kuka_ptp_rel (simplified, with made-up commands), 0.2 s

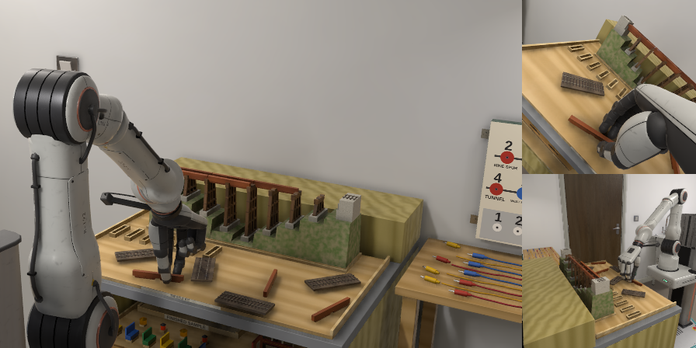R joints -12 -9 136 5 18 -16, 510 128 894, 0 0 -100, 96 27 0, 14, tips 21 49 177, 33 84 178, 9 85 178, -14 57 94, -31 55 84. Torso joints 428. Base. Camera -714 -717 1597, 85 43 -30, 46 -89 3

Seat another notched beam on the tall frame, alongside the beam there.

PTP_REL {A1 0.04, A2 0.15, A3 0.12, A4 0.36, A5 -0.31, A6 -0.24}
GRIP(4.7)
SET_index({index_x 0.1, index_y -1.0, index_z 0.1})
SET_middle({middle_x 0.0, middle_y -1.3, middle_z 0.1})
